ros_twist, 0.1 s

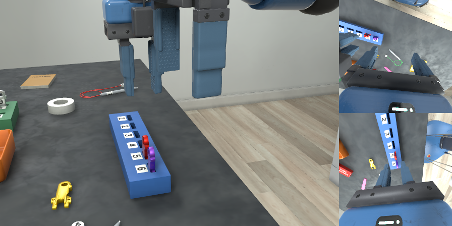R 512 -215 147, 0 0 -100, -99 11 0, 30. L 505 -77 201, 0 0 -100, 0 100 0, 94. Camera 664 277 310, -34 -86 -38, -93 37 -1

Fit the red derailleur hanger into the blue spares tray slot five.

finished: true
